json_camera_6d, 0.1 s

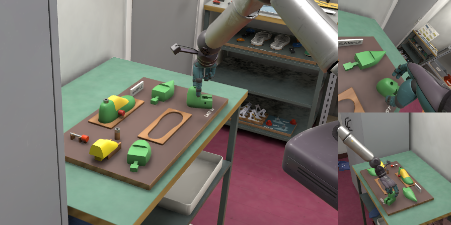R 97 -83 1656, -6 88 47, 2 -47 88, 57, tips 15 11 124, 24 83 125, 6 83 125, -10 40 66, -21 39 60. Camera 784, 6 -88 -47
{"arm": {"position": [0.097, -0.083, 1.656], "rotation": [-0.998, -0.056, -0.012, 0.016, -0.471, 0.882], "gripper": 0.057, "thumb": [0.015, 0.011, 0.124], "index": [0.024, 0.083, 0.125], "middle": [0.006, 0.083, 0.125], "ring": [-0.010, 0.040, 0.066], "little": [-0.021, 0.039, 0.060]}}

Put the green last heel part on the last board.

{"arm": {"position": [0.096, -0.067, 1.665], "rotation": [-0.998, -0.057, -0.011, 0.017, -0.473, 0.881], "gripper": 0.058, "thumb": [0.015, 0.010, 0.124], "index": [0.023, 0.083, 0.125], "middle": [0.006, 0.083, 0.125], "ring": [-0.010, 0.040, 0.066], "little": [-0.022, 0.039, 0.060]}}
